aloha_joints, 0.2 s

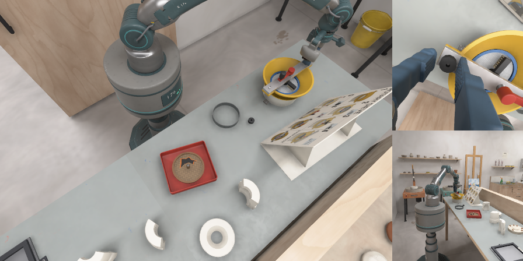R joints -34 51 65 0 64 -142, 613 390 148, 0 1 -100, -7 -100 -1, 36. Torso joints 258. Base. Camera 640 -478 928, -26 36 -90, 81 58 0
[-0.589, 0.896, 1.127, 0.004, 1.109, -2.482, 0.40, 0.258, 0.000, 0.000, 0.000]

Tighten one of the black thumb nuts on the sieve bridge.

[-0.589, 0.916, 1.091, 0.004, 1.126, -2.880, 0.00, 0.258, 0.000, 0.000, 0.000]
